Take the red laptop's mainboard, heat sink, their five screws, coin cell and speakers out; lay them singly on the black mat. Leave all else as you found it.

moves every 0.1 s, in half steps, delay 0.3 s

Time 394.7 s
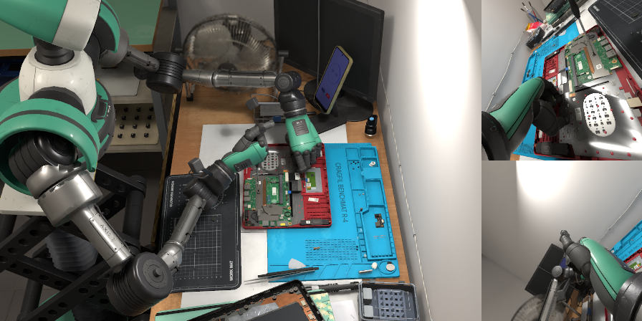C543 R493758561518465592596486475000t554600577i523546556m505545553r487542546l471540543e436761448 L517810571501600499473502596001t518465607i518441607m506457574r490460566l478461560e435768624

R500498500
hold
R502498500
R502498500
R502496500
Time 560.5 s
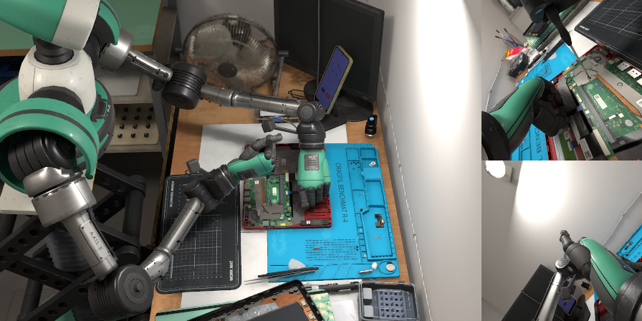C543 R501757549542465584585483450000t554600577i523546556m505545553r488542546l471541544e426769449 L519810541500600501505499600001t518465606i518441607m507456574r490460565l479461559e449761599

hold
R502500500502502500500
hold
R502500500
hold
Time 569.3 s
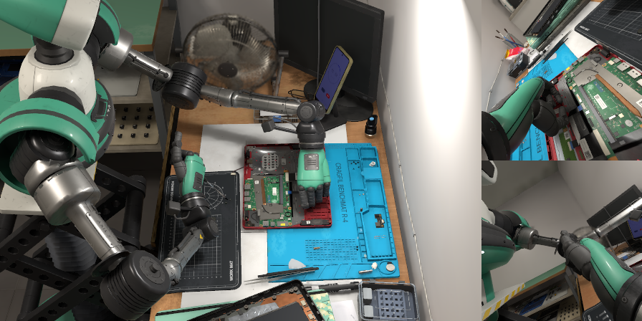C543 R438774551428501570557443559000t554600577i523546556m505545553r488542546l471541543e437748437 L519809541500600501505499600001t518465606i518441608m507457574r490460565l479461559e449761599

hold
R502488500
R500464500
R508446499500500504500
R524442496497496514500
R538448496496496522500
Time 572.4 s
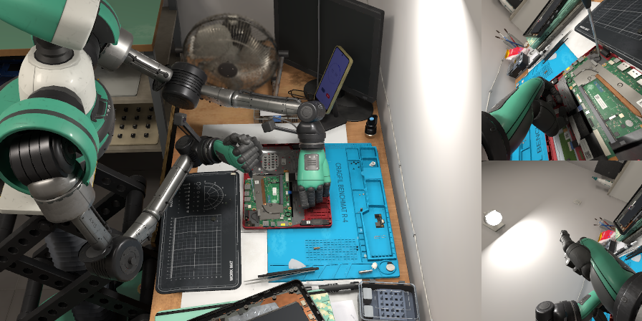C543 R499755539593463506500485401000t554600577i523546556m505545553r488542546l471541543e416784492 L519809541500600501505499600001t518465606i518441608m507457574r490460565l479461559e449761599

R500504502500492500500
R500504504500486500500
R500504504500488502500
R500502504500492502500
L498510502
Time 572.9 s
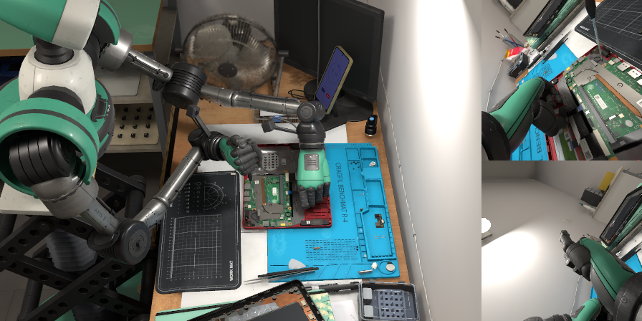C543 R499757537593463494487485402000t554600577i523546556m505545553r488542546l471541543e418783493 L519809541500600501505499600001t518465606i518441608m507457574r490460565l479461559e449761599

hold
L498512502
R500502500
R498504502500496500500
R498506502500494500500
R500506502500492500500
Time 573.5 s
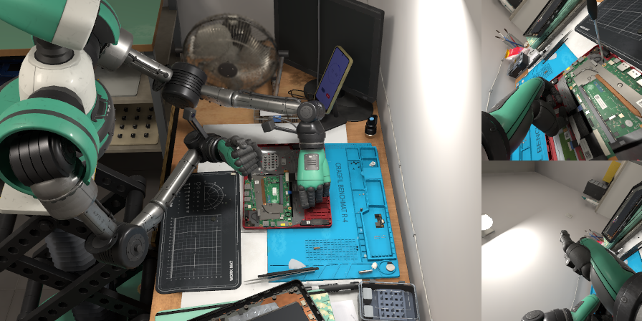C543 R499757538593464498492485401000t554600577i523546556m505545553r488542546l471541543e417784492 L519809541500600501505499600001t518465606i518441608m507457574r490460565l479461559e449761599

R500506502500492500500
R500504502500494500500
R500504502500496500500
R502504502500496500500
R502502502500496500500
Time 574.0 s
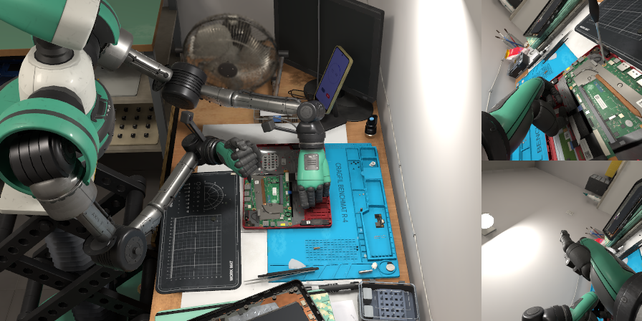C543 R499758539593464504498485401000t554600577i523546556m505545553r488542546l471541543e416784490 L519809541500600501505499600001t518465606i518441608m507457574r490460565l479461559e449761599

hold
R500502500 Li499496502
hold
hold
R502496500
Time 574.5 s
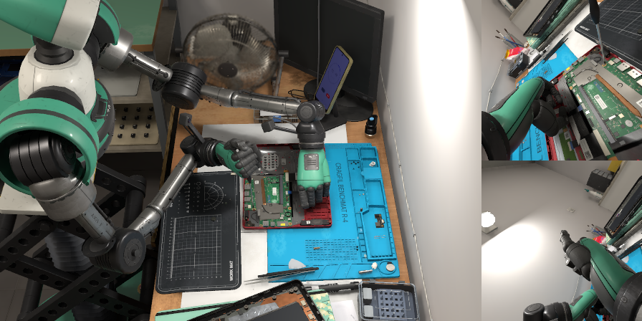C543 R499759539593464506500485401000t554600577i523546556m505545553r488542546l471541544e416784489 L519809541500600501505499600001t518465606i518441608m507457574r490460565l479461559e449761599

R502492500
R504490496500506498500
R503494494500514500500
R503498494500518500500 Li499497503
R502500496500516500500
R502500498500506500500
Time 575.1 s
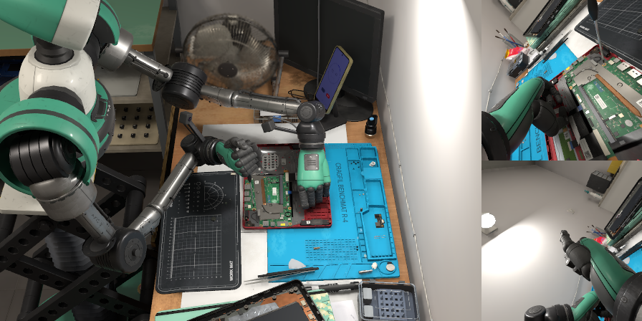C543 R499757538593464502496485401000t554600577i523546556m505545553r488542546l471541543e417784491 L519810541500600501505499600001t518465606i518441607m507456574r490460565l479461559e449761599

R502502500500496500500
R500502502500492500500
R500504502500492500500 Li499497504
R500504502500492500500
R500504502500492500500
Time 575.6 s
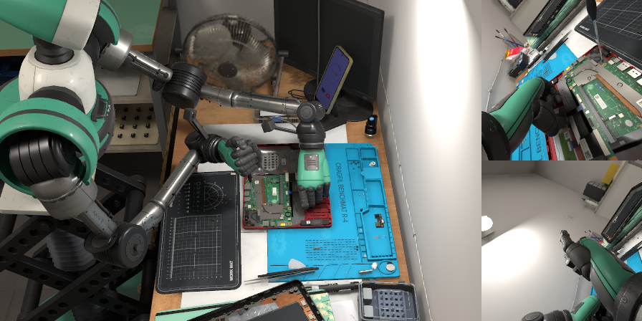C543 R499757538593463499493485401000t554600577i523546556m505545553r488542546l471541543e417784492 L519810541500600501505499600001t518465606i518441607m507457574r490460565l479461559e449761599

R500504502500494500500
R502504502500494500500
R502504502
R500502502500496500500e505500489
hold
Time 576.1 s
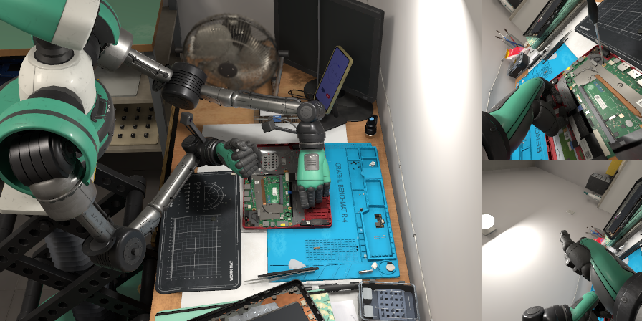C543 R499758539593463504499485401000t554600577i523546556m505545553r488542546l471541543e416784490 L519809541500600501505499600001t518465606i518441608m507457574r490460565l479461559e449761599

R502502500
hold
hold
R500496500
R500492500
R502490498500506500500
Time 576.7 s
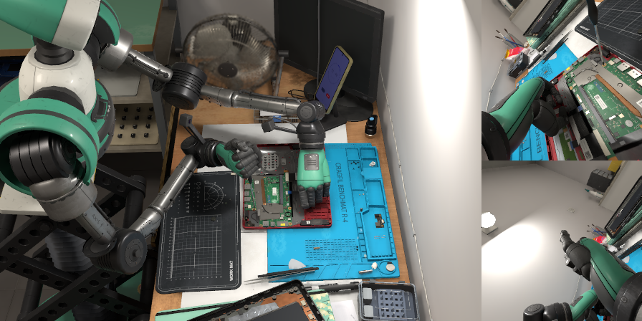C543 R499759539593463506500485401000t554600577i523546556m505545553r488542546l471541543e417784489 L519809541500600501505499600001t518465606i518441608m507457574r490460565l479461559e449762599

R501494494500514500500
R501498494500518500500 Li499496502
R502500496500514500500
hold
R500502500500498502500
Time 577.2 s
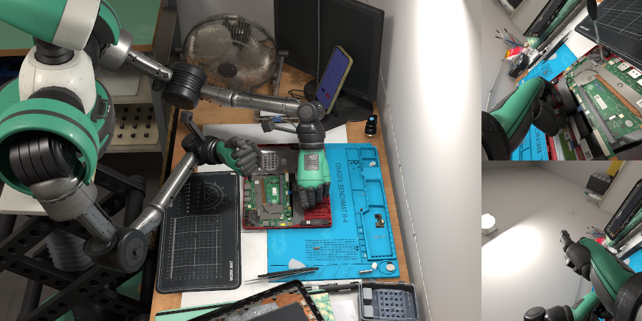C543 R499757538593464502496485401000t554600577i523546556m505545553r488542546l471541543e417784490 L519809541500600501505499600001t518465606i518441608m507457574r490460565l479461559e449762599

R500504502500492502500 Li499497503
R500504502500490500500
R500502502500492500500
R500504502500494500500
R500504504500494500500
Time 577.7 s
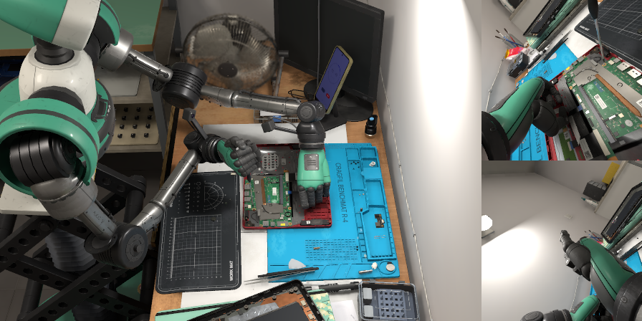C543 R499758538593464499493485401000t554600577i523546556m505545553r488542546l471541543e417784491 L519810541500600501505499600001t518465606i518441607m507457574r490460565l479461559e449762599

R502504502500494500500
R500504502500494500500
hold
R500502502500496500500 Li499497504
L500510502
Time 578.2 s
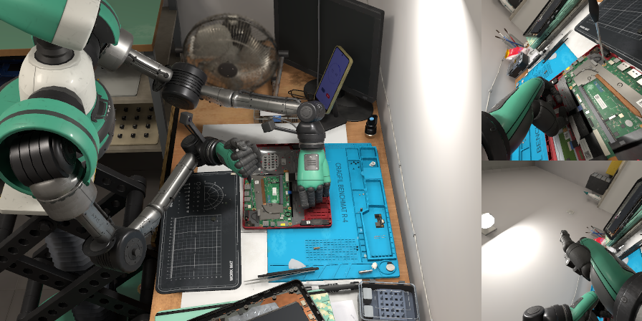C543 R499758539593464504498485401000t554600577i523546556m505545553r488542546l471541543e416784490 L519810541500600501505499600001t518465606i518441607m507457574r490460565l479461559e449762599

hold
hold
hold
hold
R504504500
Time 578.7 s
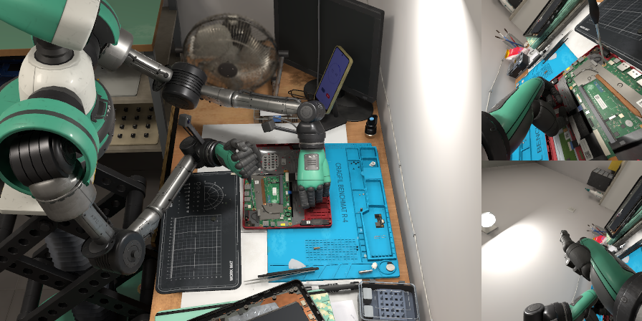C543 R499759539593464507501485401000t554600577i523546556m505545553r488542546l471541543e416784489 L519809541500600501505499600001t518465606i518441608m507457574r490460565l479461559e449761599

R506506499
R506510499
R506510499
R506510499 Li499497502
R504510500
hold
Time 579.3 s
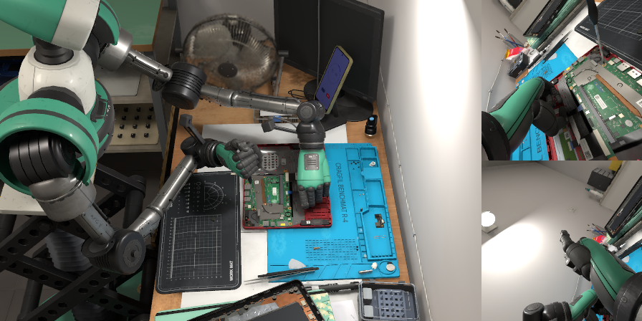C543 R499759539593464507501484401000t554600577i523546556m505545553r488542546l472541544e416784489 L519809541500600501505499600001t518465606i518441608m507457574r490460565l479461559e449761599

R502510500
hold
R502510500502494498500
R500510502502488496500
R498510504502484496500
R498512504500480496500
R498512504500478498500
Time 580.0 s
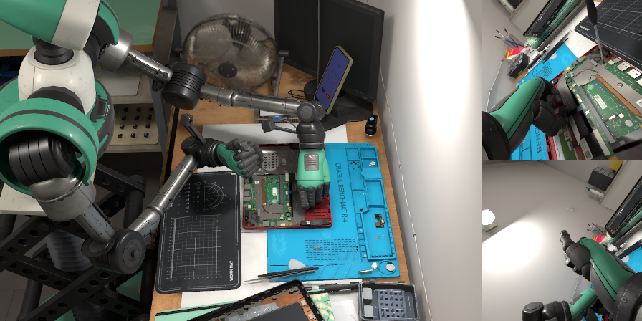C543 R500759539593465509504484401000t554600577i523547557m505545553r488542546l472541544e416785488 L519809541500600501505499600001t518465606i518441608m507457574r490460565l479461559e449761599

R498512504502478498500
R496510504502478498500i500502498
R496512504502478496500 L500512502
R496512504502478496500
R498512504502478498500
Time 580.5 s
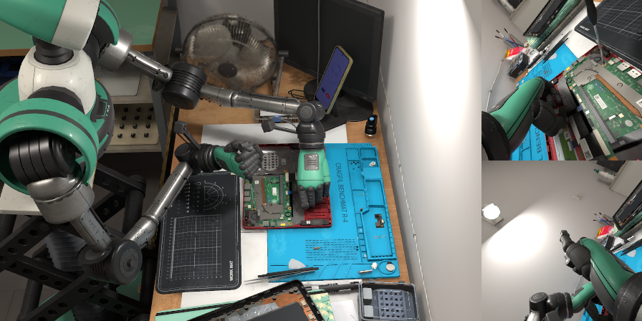C543 R499759542590465525521484403000t554600577i523547557m505545553r488542546l472540544e414785480 L519809541500600501505499600001t518465606i518441608m507457574r490460565l479461559e449761599

R496512504502478498500
R496512504502478498500
R496512502502478498500
R498510502502480498500
R498512502504484498500
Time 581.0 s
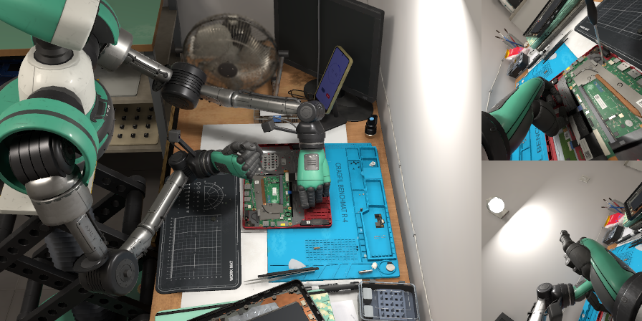C543 R498759544584465541538484409000t554600577i523547556m505545553r488542546l472540544e414784472 L519809541500600501505499600001t518465606i518441608m507457574r490460565l479461559e449761599

R500512500504488498500
R500512500
hold
hold
hold
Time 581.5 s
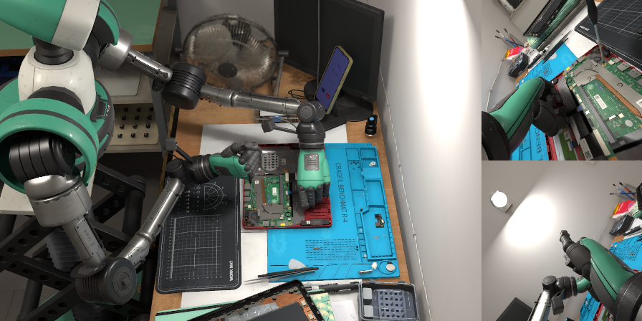C543 R497759545578465552550484415000t554600577i523547556m505545553r488542546l472540544e414782467 L519809541500600501505499600001t518465606i518441608m507457574r490460565l479461559e449761599

hold
hold
hold
R502512500504496498500
R500512500504490498500
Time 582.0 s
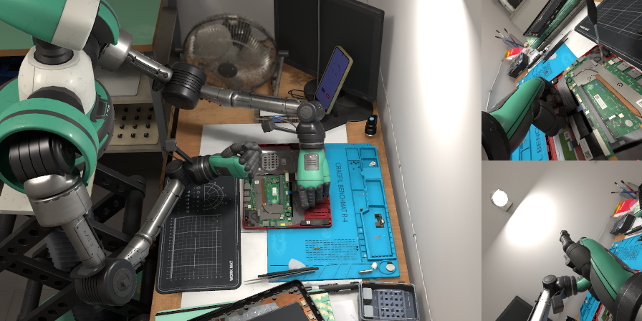C543 R496759545578465553550483415000t554600577i523547556m505545553r488542546l472540544e414782467 L519809541500600501505499600001t518465606i518441608m507457574r490460565l479461559e449761599

R498512502502484498500 Li499498502
R496512502502480498500
R496510502504478498500
R496512502504478498500 Li499498503
R496512502504478498500
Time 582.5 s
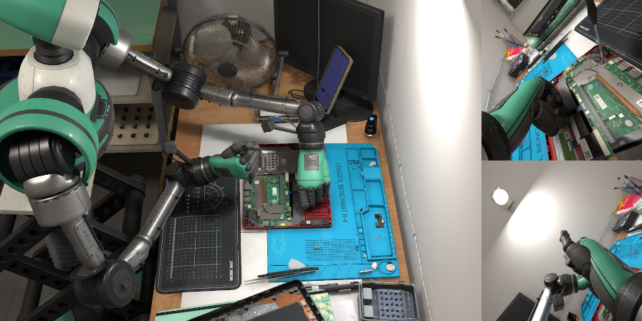C543 R496760545573465558556483419000t554600577i523547556m505545553r488542546l472540544e414781463 L519809541500600501505499600001t518465606i518441608m507457574r490460565l479461559e449761599

R496512502502478500500
R496512500502478500500
R496512500504478500500
R494512501504478498500
R494512503504478498500
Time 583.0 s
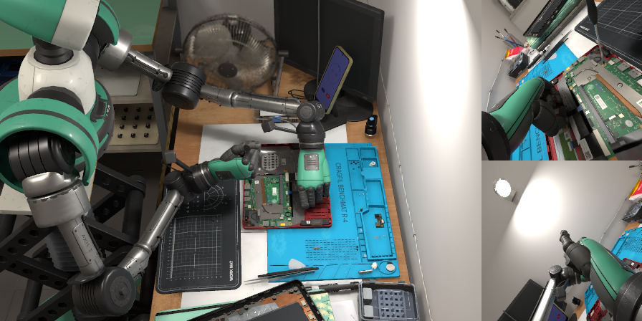C543 R494760547561465571570483431000t554600577i523547556m505545553r488542546l472540544e415777455 L519809541500600501505499600001t518465606i518441608m507457574r490460565l479461559e449761599

R496512500504478500500
R498514500504478500500
R498512500504482500500
R498512500504486500500
hold
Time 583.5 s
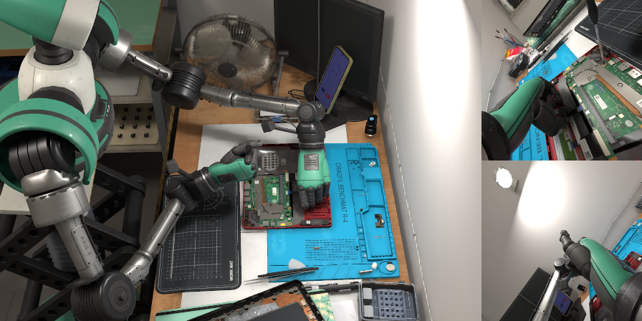C543 R492759548547465581581483445000t554600577i523547556m505545553r488542546l472540544e417773448 L519809541500600501505499600001t518465606i518441608m507457574r490460565l479461559e449761599

R502512498504496500500
R502512500 Li499497502
hold
R502512500
R502510498
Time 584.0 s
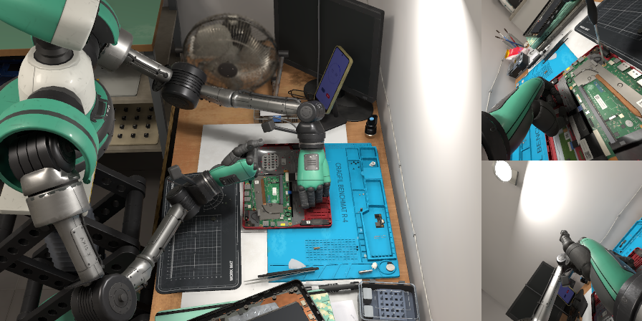C543 R491760548541465585586482452000t554600577i523547556m505545553r488542546l472540544e418771446 L519809541500600501505499600001t518465606i518441608m507457574r490460565l479461559e449761599

R502508496
R502506496
hold
R502506498
hold
R500506500502492500500
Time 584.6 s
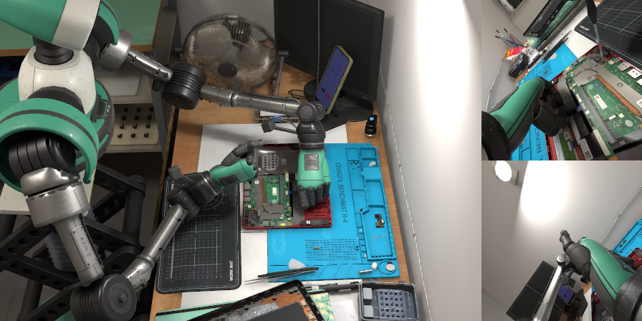C543 R491759547540465584586483452000t554600577i523547556m505545553r488542546l471540544e418771446 L519809541500600501505499600001t518465606i518441608m507457574r490460565l479461559e449761599

R496506500502484500500
R494506499502472500500
R492506499502464500500 Li499497503
R492506499502460502500
R490506497502460502500
R490508497502460500500
